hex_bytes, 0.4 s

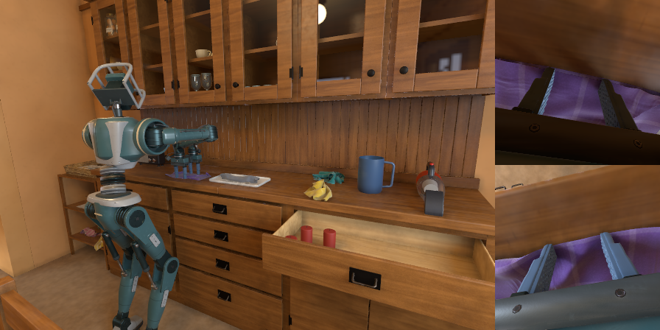R -440 400 1686, 0 100 0, -88 0 47, 56. L -373 400 1796, 1 100 0, 86 -1 -52, 56. Base. Camera 599, -1 20 98, 100 3 0

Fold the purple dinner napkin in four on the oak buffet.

80180182F8027F78028AF8008018198107F27FF8AC800800800
